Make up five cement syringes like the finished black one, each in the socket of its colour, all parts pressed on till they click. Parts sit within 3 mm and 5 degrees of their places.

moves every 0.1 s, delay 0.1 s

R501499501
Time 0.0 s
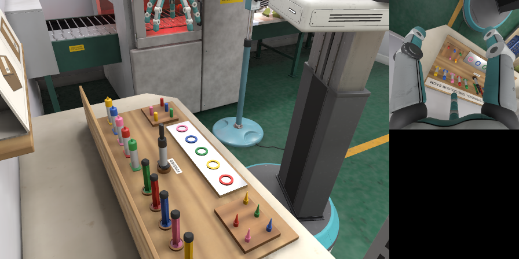C534 R482564501500600500508500400158t500410647i585472647m553573647r447573647l415472647e557431504

R501499501500507500500t500504500i496501500m498497500r502497500l504501500
R501499501500517500500t500507500i493502500m496494500r504494500l507502500
R501500501500525500500t500510500i491503500m494492500r506492500l509503500
R501500501500531500500t500510500i490503500m494492500r506492500l510503500
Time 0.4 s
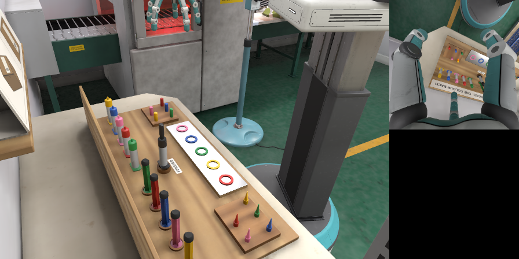C534 R482563501500600500492500400153t500416647i580474647m550568647r450568647l420474647e557431504

R501499501500535500500t500509500i490503500m494492500r506492500l510503500
R501499501500536500500t500506500i490504500m494491500r506491500l510504500
R501499501500536501500t500505500i490504500m494491500r506491500l510504500
R501499501500535501500t500505500i490504500m494491500r506491500l510504500
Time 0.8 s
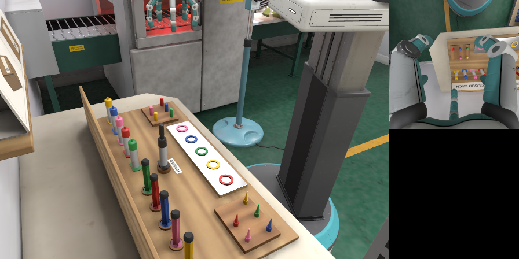C534 R482564501500600500444500417129t500426647i568478647m542558647r458558647l432478647e556431504

R501499501500532500500t500507500i490503500m493491500r507491500l510503500
R501499501500528500500t500507500i489503500m493491500r507491500l511503500
R501499501500520500500t500508500i489503500m493491500r507491500l511503500
Rt500508500i489503500m493491500r507491500l511503500
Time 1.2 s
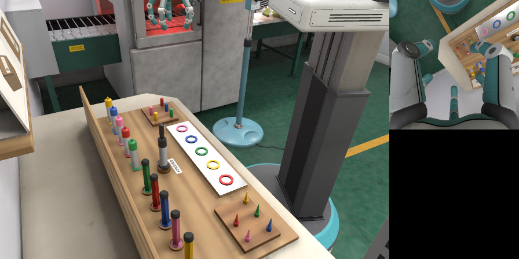C534 R482564501500600501413500450106t500434647i556482647m534547647r466547647l444482647e557431504

Rt500509500i489504500m493491500r507491500l511504500
Rt500509500i489504500m493491500r507491500l511504500
Rt500509500i489504500m493490500r507490500l511504500
Rt500510500i489504500m493490500r507490500l511504500
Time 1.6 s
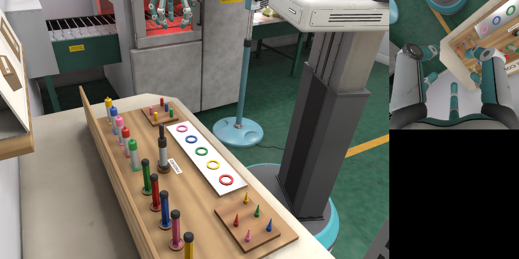C534 R482563501500600501411500454082t500445647i543486647m527537647r473537647l457486647e557431504

Rt500510500i488504500m493490500r507490500l512504500
R502499501t500511500i488504500m493490500r507490500l512504500
Rt500511499i494502499m496495499r504495499l506502499
Rt500511499i494502499m496495499r504495499l506502499
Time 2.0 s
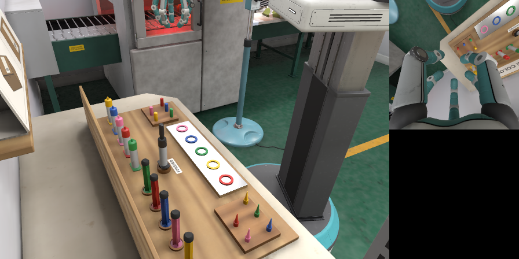C534 R482563501500600501412500453054t500458647i530491647m518526647r482526647l470490647e557431504

Rt500511500i496501500m497496500r503496500l504501500
Rt500511500m498497500r502497500
Rt500510496i483505493m490486493r510486493l517505493 B500501500
Rt500500499i499500500m500499500r500499500l501500500 B497508500
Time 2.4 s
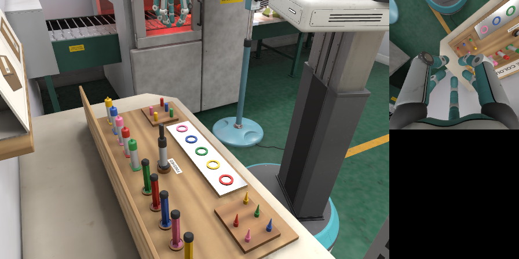C534 R482563501500600501412500453038t500471647i525492647m515521647r485521647l475492647e557431504

Rt500500501 B493519500
Rt500506499i494502497m497495497r503495497l506502497 B489531500
R503498497t500519491i476508485m485480485r515480485l524508485 B486539500
Rt500499501i503499501m502503501r498503501l497499501 B485543500
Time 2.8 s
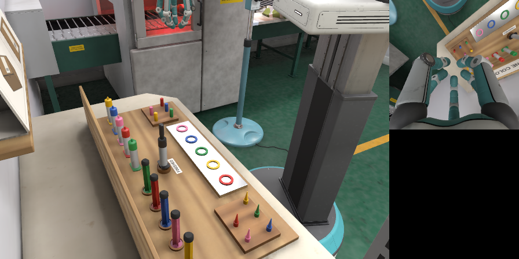C534 R486563493500600500412500453025t500476645i518494644m511515644r489515644l482494644e560431497

Rt500494503 B486541500
Rt500490505 B488535500
B491525500
Rt500499501 B495513500
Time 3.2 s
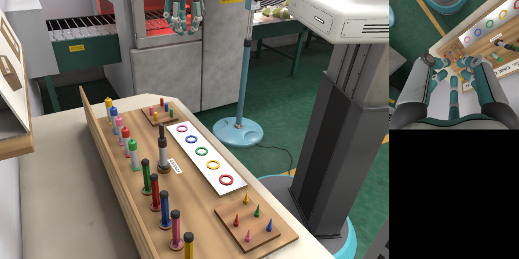C534 R494563475500600501412500453034t500474646i523492646m514520646r486520646l477492646e567431480

hold
hold
hold
hold
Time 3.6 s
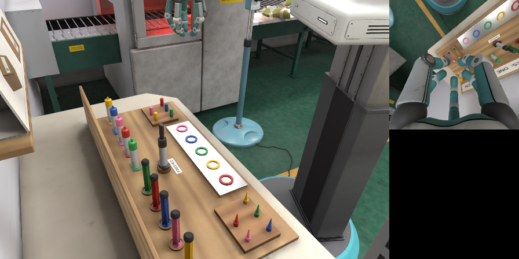C534 R494563475500600500412500453036t500474647i524492646m515521646r485521646l476492646e569431478

hold
hold
hold
hold
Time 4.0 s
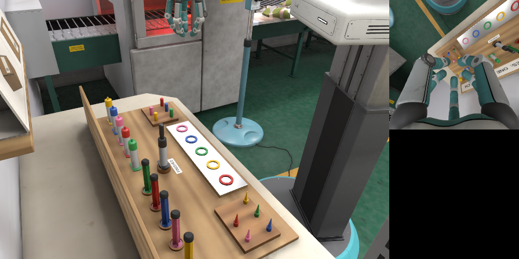C534 R494563474500600501412500453036t500474647i524492646m515521646r485521646l476492646e569431477

R501500501
R501505501e500505500
R502513501e500514500
R501520501e499521500
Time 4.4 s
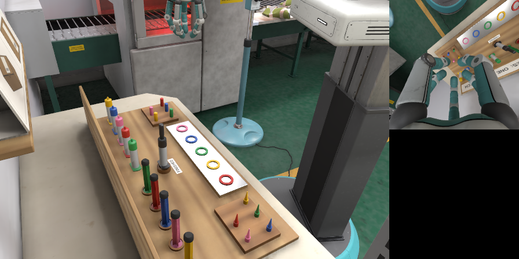C534 R494565474500600501412500453036t500474647i524492646m515521646r485521646l476492646e569432477

R501524501e498523500
R501525501e497523500
R502523501e499522500
R501520501e501521500
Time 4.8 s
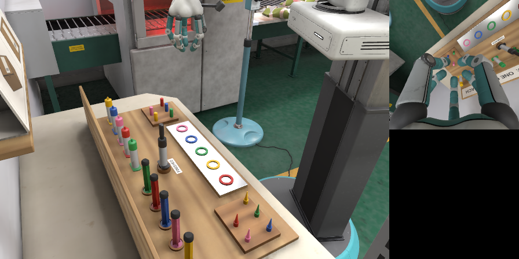C534 R494576474500600501412501453036t500474647i524492646m515521646r485521646l476492646e568441477

R501515501e504520500
R501507501e504513500
hold
hold
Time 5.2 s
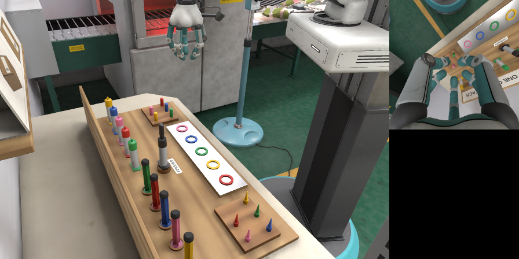C534 R494581474500600501412500453036t500474647i524492646m515521646r485521646l476492646e569449477

hold
hold
R499496492
R496493482
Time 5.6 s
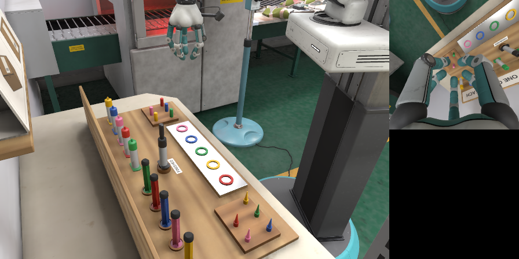C534 R494581474500600501412500453036t500474647i524492646m515521646r485521646l476492646e569449477

R492496468
R490503457
R488507451
R488509449
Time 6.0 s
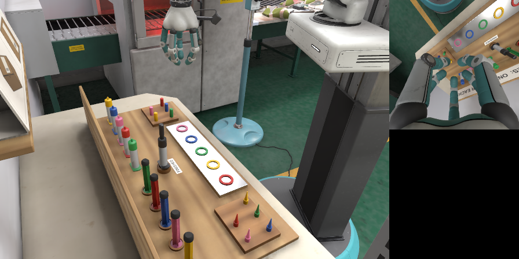C534 R490581459500600501412501453036t500474647i524492646m515521646r485521646l476492646e567450473

R488511449
R488513450
R488514451
R488514451
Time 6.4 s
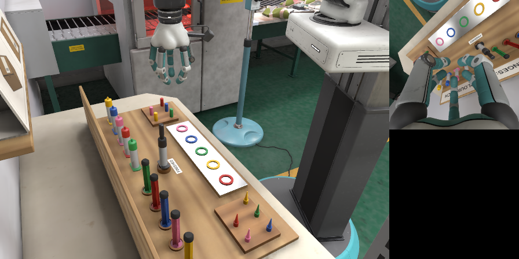C534 R485586436500600501412501453036t500474647i524492646m515521646r485521646l476492646e559456463

R488515451
R488517451
R488518452
R488519452
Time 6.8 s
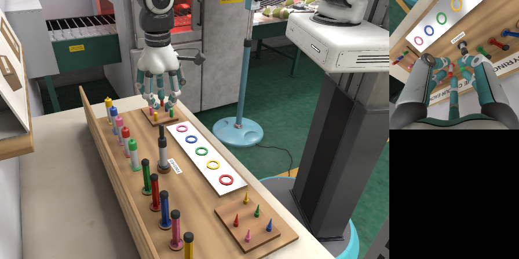C534 R479594415500600501412501453036t500474647i524492646m515521646r485521646l476492646e551466452

R489520453
R489522455
R491523462
R493523470
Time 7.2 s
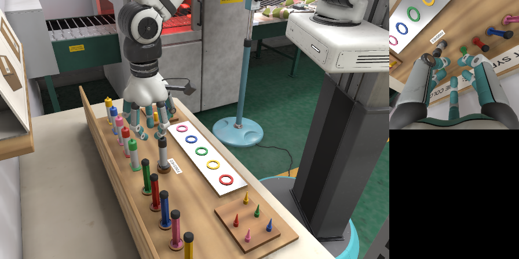C534 R474603394501600501412501453036t500474647i524492646m515521646r485521646l476492646e544479440

R496518482
R499511492
R500504499
hold
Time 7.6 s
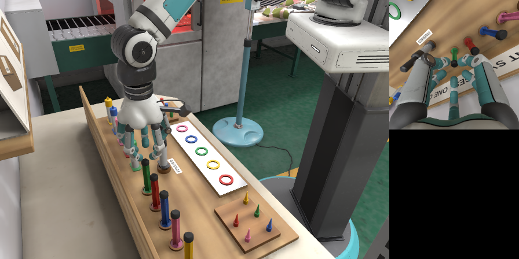C534 R472610387500600501412501453036t500474647i524492646m515521646r485521646l476492646e541489434

hold
hold
hold
R501506502
R500514503
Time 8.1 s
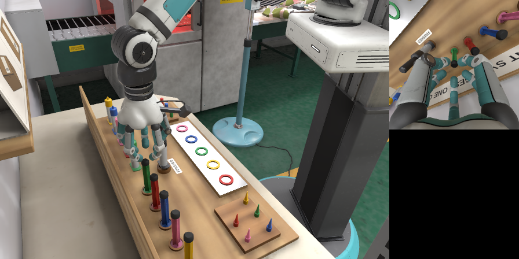C534 R472611387500600501412500453036t500474647i524492646m515521646r485521646l476492646e541489434

R500522503499501500500
R500523502
R501518502
R501509501
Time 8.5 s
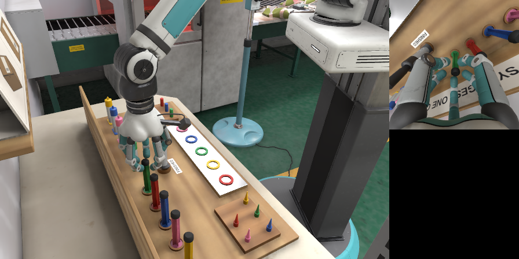C534 R472620388500600500411500454036t500474647i524492646m515521646r485521646l476492646e539494434

R501503501
hold
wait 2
R501499501t500504500i497501500m498498500r502498500l503501500
Rt500507500i494502500m496495500r504495500l506502500
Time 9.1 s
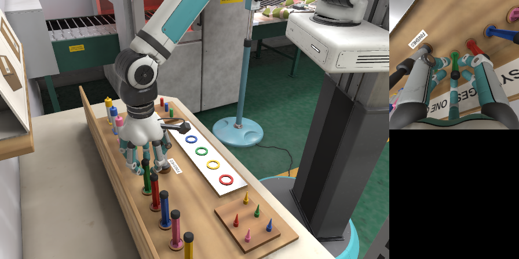C534 R472622388500600500411500454036t500474647i524492646m515521646r485521646l476492646e538496433

R501500501t500510500i491503500m494492500r506492500l509503500
Rt500511500i489504500m493491500r507491500l511504500
Rt500504498i495502498m497496498r503496498l505502498
R501499501t500515491i479507487m488483487r512483487l521507487
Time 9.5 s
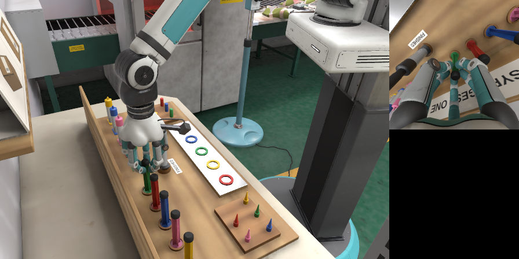C534 R472622388500600500411500454016t500485647i515495647m509513647r491513647l485495647e538496433

Rt500502500i498501500m499498500r501498500l502501500
Rt500502499i496501498m498497498r502497498l504501498
R501500501t500514491i481507486m487482485r513482486l520507486
Rt500526479i466512467m478470466r522470467l534512467
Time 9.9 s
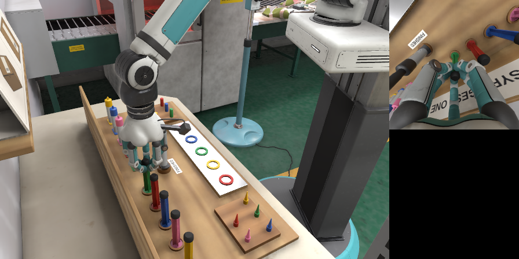C534 R472622388500600500411500454010t500488645i511496645m508511645r492511645l489496645e538496433

Rt500528476i465512463m477468462r523468462l536513462
R501498501i469512468l530513468
R502493501i470512469
R502485502
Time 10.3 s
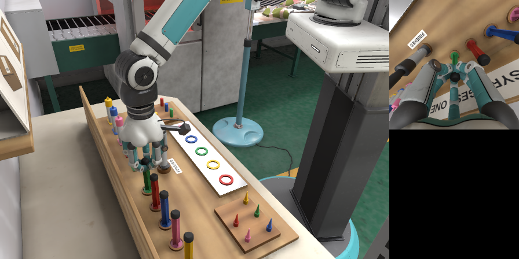C534 R472622388500600500411500454006t500490643i506497642m506509643r494509644l494497642e538496433

R503474504l529513469
R506466506501500498500
R517462510502500497500
R528463513502500496500i471513470r522469462l529514469
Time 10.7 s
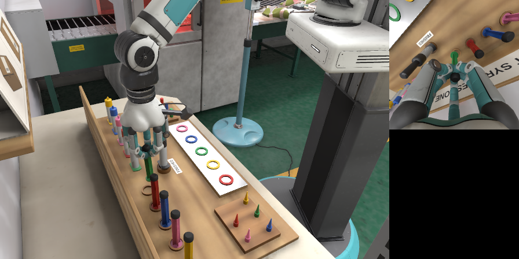C534 R474611389502600501411502454006t500490643i506497642m506509643r494509644l494497642e541489435

R540470515502500495500
R545479518502500495500
R539489528503500495500
R529496539503500495500m477468462l528515470
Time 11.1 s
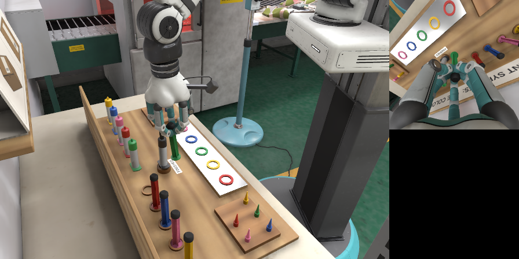C534 R490600396507600503411508454006t500490643i506497642m506509643r494509644l494497642e549474439

R515504548502500495500
R505510550502500496500
R504515541502500496500i471513471r523468461
R507518529
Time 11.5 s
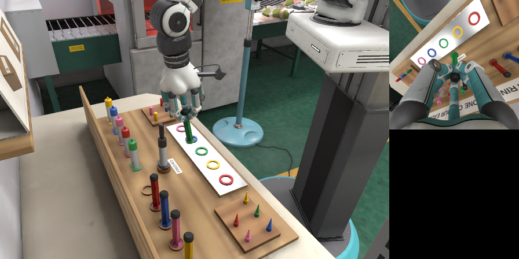C534 R496603416514599506412515455006t500490643i506497642m506509643r494509644l494497642e551468447

R506516516501499499500
R504512507
R502506502
Ri472514472m477468461l527516471
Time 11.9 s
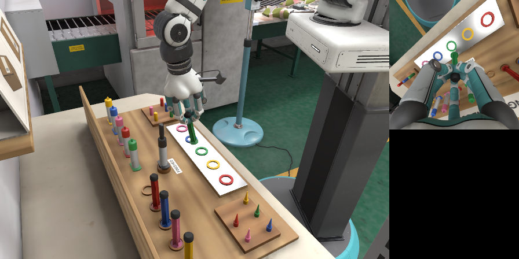C534 R498609422516598508413517454006t500490643i506497642m506509643r494509644l494497642e548470448

hold
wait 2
R507505503501500500500
R513512506
R515515508501500499500i473514472m477467460r522468460l527517472
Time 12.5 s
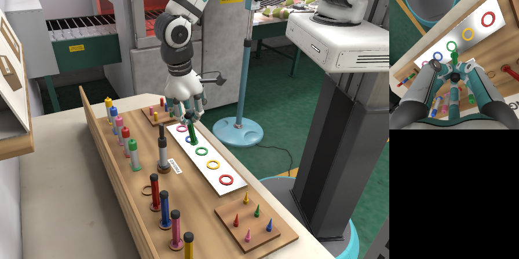C534 R499610422516598508413518454006t500490643i506497642m506510643r494509644l494497642e548471448

R513514507
R509512506
R505509503
R502506502
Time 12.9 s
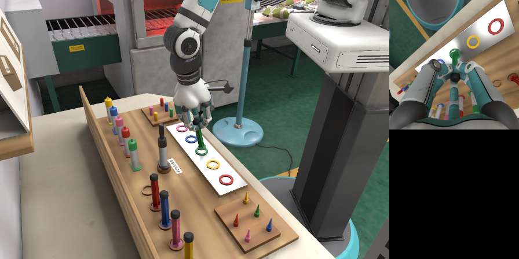C534 R504617424516598509413519454006t500490643i506497642m506510643r494509644l494497642e546472447

R501504501i473515473l526517472
R500502500
R499501500
R499500500499500501500t500526479r523467459l525518473
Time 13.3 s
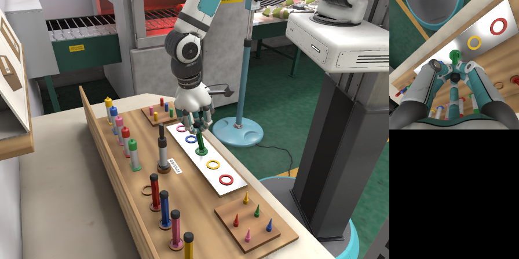C534 R504619425517598509413519454006t500490643i506497642m506510643r494509644l494497642e545474446

R500499501499500502500
R504498503498500505500
R507498504496500507500i474515474
R509499505495500509500
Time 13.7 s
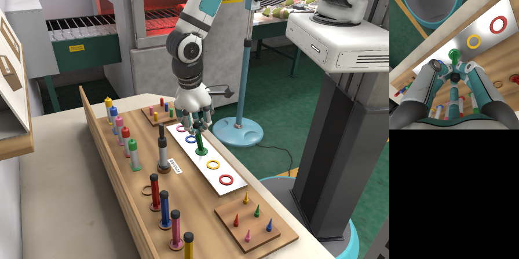C534 R504619425513599508412515454006t500490643i506497642m506510643r494509644l494497642e546473447

R509500505495500509500
R508500505496500508500
R507501504497500506500
R505505503498500504500t500525479i475516475r523467458l524519474
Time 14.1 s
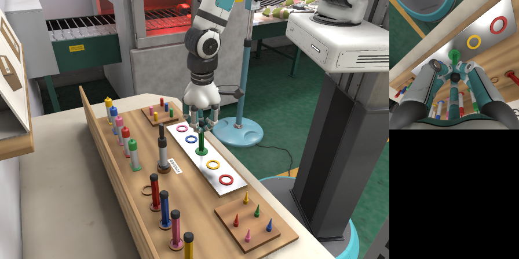C534 R507620426501600501411501454006t500490643i506497642m506510643r494509644l494497642e550468449

R503509502
R503513502
R503517502t500526479i468511466m478469464r522469464l532511466
R503517502
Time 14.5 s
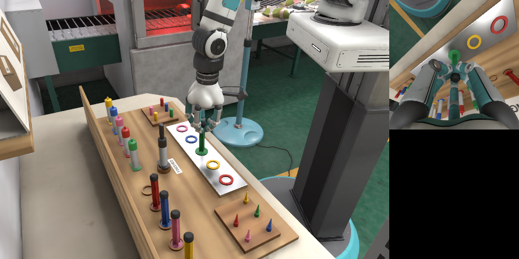C534 R508620426497600499411496454006t500490643i506497642m506509643r494509643l494497642e551467449

hold
hold
R502510502t500515490i482507485m487482485r513482485l518507485
R501505502t500501500i499500500m500499500r500499500l501500500
R501502501t500499500i501500500m501500500r500500501l499500500
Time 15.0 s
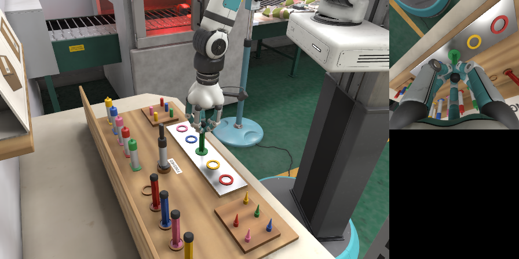C534 R508620426496600499412496454006t500490643i506497641m506509643r494509643l494497642e551467449

R501501501r500501500
Rt500500499m500500499r500500499
R501501501t500500499i501500499m500501499r500501499l500500499
R501500501t500496499i505499500m503504500r497504500l495499500
R501498501t500488501i516497503m507510502r493510502l485497503
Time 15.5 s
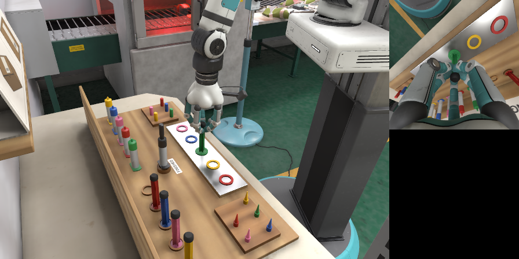C534 R508620426497600499411497454010t500487644i507496642m508511643r492510643l492496642e551467449

R501489501t500486502i520497504m509512503r491512503l480496504
R500478501t500491503i514497504m506508503r494509503l484497504
R500466498t500497502i506498503m502503502r498503502l494498503
R498460492l500500501
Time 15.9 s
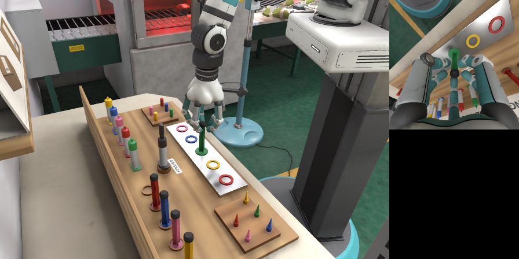C534 R508616426497600499411497454036t500474645i524493645m515521645r485521646l476492645e553464451

R492468476500500499500
R486483460i499500500
R484494451
R483498450500500499500
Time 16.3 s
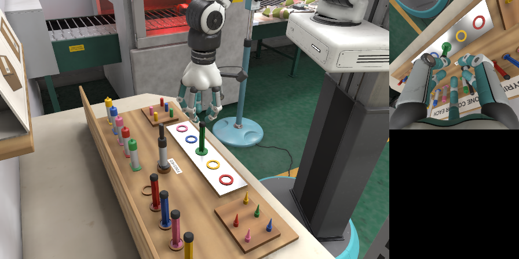C534 R504603416498600499411498454036t500474647i525492647m515521646r485521647l475492646e559460450

R484500451
R484502451
R484503450
R484504450500500500500
